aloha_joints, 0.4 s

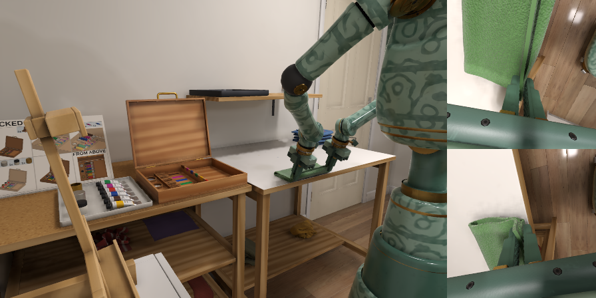R joints 45 16 -97 67 45 -62 6, 423 -97 25, 33 -1 -94, -94 0 -33, 8. L joints 51 19 -109 71 47 -56 10, 419 124 24, 33 0 -95, -95 1 -33, 8. Torso joints 533. Base. Camera -347 945 397, 83 -51 -23, -53 -85 0
[0.892, 0.334, -1.895, 1.233, 0.829, -0.969, 0.173, 0.07, 0.779, 0.280, -1.688, 1.175, 0.782, -1.074, 0.098, 0.08, 0.533, 0.000, 0.000, 0.000]

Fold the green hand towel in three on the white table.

[0.898, 0.318, -1.892, 1.188, 0.852, -0.945, 0.135, 0.06, 0.787, 0.262, -1.686, 1.124, 0.800, -1.045, 0.059, 0.06, 0.532, 0.000, 0.000, 0.000]
